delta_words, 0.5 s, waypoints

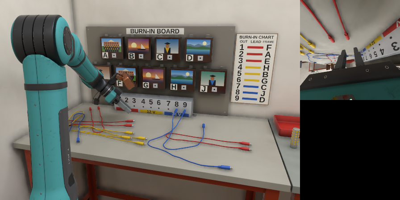R -108 411 1144, 71 71 2, -3 0 100, 24. Camera 1277, 0 30 95, 100 1 0

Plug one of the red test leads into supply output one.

R down 52
